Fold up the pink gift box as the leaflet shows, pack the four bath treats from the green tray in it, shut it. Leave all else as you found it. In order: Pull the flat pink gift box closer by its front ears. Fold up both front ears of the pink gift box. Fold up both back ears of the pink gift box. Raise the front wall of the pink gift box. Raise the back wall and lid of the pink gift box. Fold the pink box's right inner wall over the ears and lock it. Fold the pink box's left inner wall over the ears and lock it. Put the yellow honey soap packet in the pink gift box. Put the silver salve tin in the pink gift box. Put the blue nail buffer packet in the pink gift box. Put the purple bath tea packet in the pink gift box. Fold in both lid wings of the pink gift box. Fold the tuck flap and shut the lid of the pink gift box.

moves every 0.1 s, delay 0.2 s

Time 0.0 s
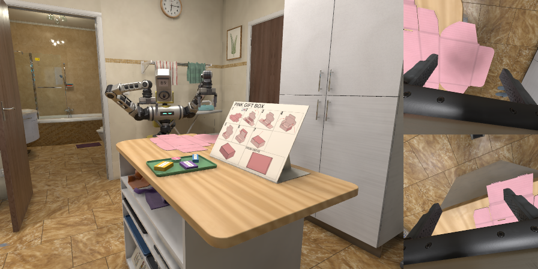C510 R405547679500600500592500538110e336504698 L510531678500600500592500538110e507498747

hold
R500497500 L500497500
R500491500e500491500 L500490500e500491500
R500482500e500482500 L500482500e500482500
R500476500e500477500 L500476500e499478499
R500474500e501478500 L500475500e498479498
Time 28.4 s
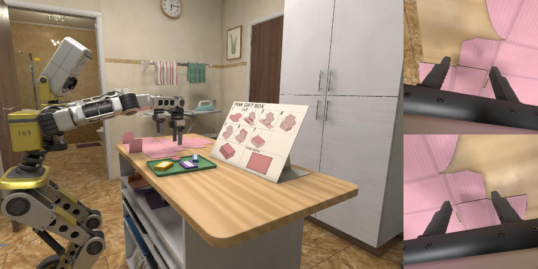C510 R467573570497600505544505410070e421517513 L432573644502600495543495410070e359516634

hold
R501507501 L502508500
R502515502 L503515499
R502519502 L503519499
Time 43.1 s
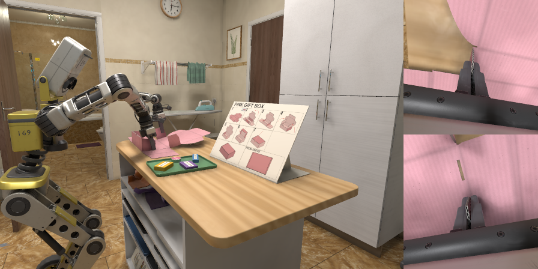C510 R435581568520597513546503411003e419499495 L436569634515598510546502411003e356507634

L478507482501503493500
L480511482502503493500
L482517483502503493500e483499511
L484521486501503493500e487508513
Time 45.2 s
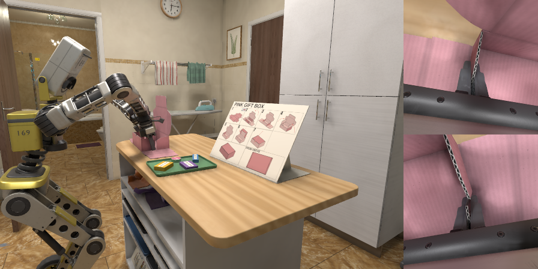C510 R435581568521597511544500410003e419499497 L420578625547585524545500411003e338505647

R499483503500499500500
R502464502
R502455502501500498500
R505458498502500498489
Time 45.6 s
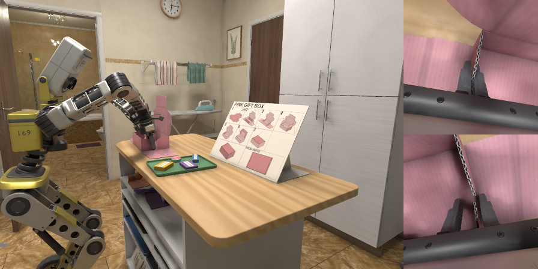C510 R434576569521597511545500411030e418497496 L420578624548585524544500410002e338505647

R513471483507499502500
R521485466513498507484
R525492456515497509500
R525494456515497510492
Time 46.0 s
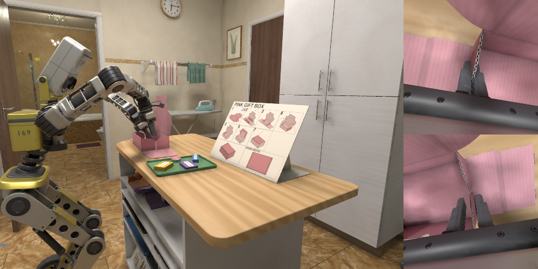C510 R438560564520596518546507411008e416492488 L420578624548585524544500410002e338505647

R526498458515498510500e495530443 L501511501498500499500
R529504460515498509500e494531454 L501511502496500498500
R532515466513498508500e497531468 L501511502495500497500
R533527472511498508500 L501510502494500497500
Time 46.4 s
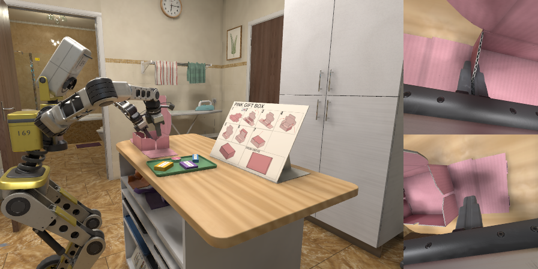C510 R449558545506591541546534418000e416504460 L420578624548585522544498410002e337505647

R527538481508498507500 L501510502494500497500
R519543489506499505500 L502510501495500497500
R510535498 L502510501497500498500
R503522502 L502510501498500498500
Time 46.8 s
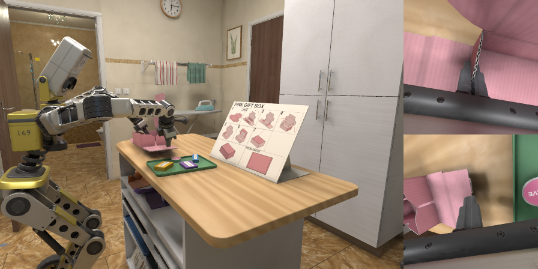C510 R461570534495584555544551426000e416517450 L420578625551584515544489411002e334507650

R500510503 L502510501498501499500
R500505501
R501502500
hold
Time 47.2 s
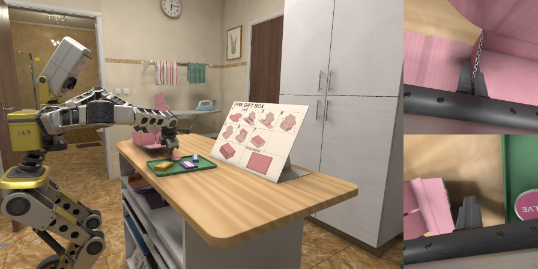C510 R462578534494583556543553427000e418522451 L420578625553584513544487411002e332508651

hold
R501501501
hold
R502502502
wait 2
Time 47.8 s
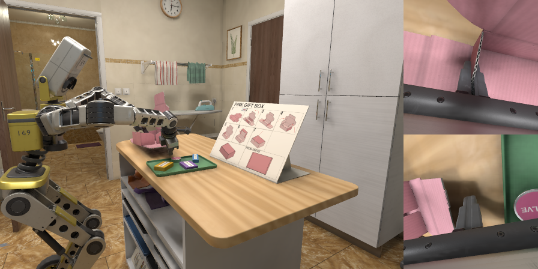C510 R462578534494583556543552427000e418522451 L420578625553584513544487411002e332508651

hold
R495502511
R490501522501500500500 L502510501500500500500
R490493521506500500500 L502511500503500501500
R494485514511500499500 L502511500506500503500
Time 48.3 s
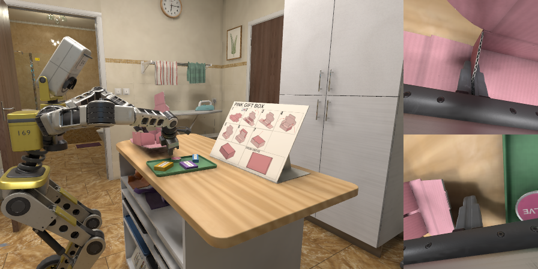C510 R461578536494583556543553427000e418521452 L420578625553584513544487411002e332508651

R495478513514501499500 L502511500508500504500
R494475515516501499500 L502511500508500504500
R492475519518501498500
R490478522518501498500e495505491 L501511501503500501500
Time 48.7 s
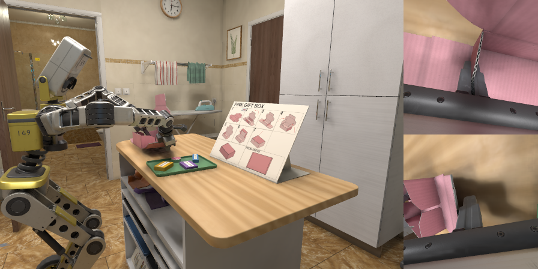C510 R458573543495574567544561434000e417522450 L420578624550585519544495410002e335506649

R488483525512501499500
R487488526505500500514
R486493527
R485497527500500500521
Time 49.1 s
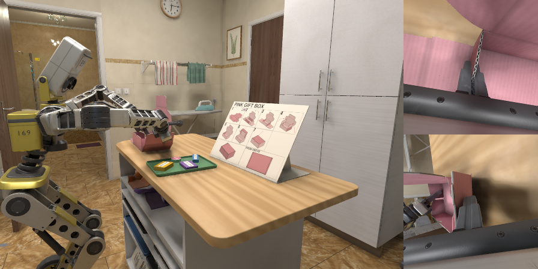C510 R453563552498557582544574449000e416524447 L421578624548585524544500410002e338505647

R486502527498500500500
R486505526496501499513
R488508525492502497500
R489509522488502495508
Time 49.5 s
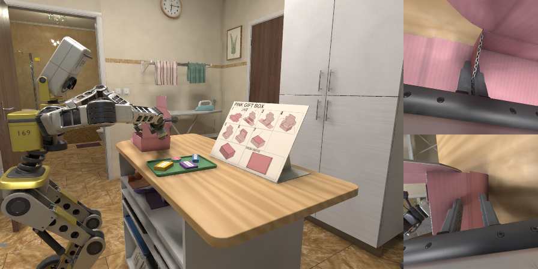C510 R447561563498557582545574450030e419521453 L421578624548585524544500410002e338505647

R491511519484503493500e499457538
R492512517482503492503
R496515512481504492500e495466543
R499518508480505492500e497479540
